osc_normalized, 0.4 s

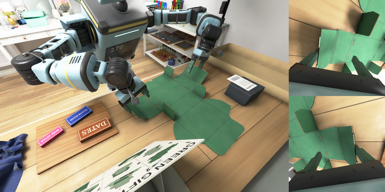R 547 -208 66, 1 34 -94, -3 -94 -34, 100. L 554 199 65, -1 -35 -94, -2 -94 35, 101. Base. Camera 888 -439 503, -57 44 -69, 63 77 -2

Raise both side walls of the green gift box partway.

[0.002, 0.247, 0.264, 0.000, 0.000, 0.000, -0.60, -0.008, -0.244, 0.261, 0.004, 0.000, 0.002, -0.59, 0.000, 0.000, 0.000]
